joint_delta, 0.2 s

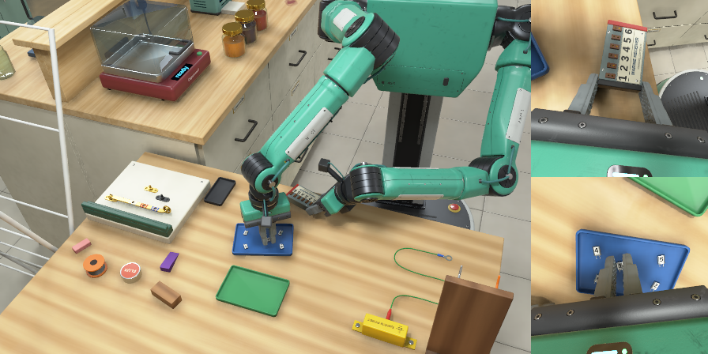R joints 112 -21 140 83 63 53 -76, 681 -305 832, 6 3 -100, 51 -86 1, 10. L joints 50 -3 -55 77 -106 83 -53, 526 -212 818, -28 -61 -74, -91 42 0, 54. Torso joints 560. Camera 1470 -13 1809, -69 -25 -68, -28 96 -7

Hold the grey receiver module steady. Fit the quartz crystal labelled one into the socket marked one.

R536522544546537465359490 L500500500499500500500490
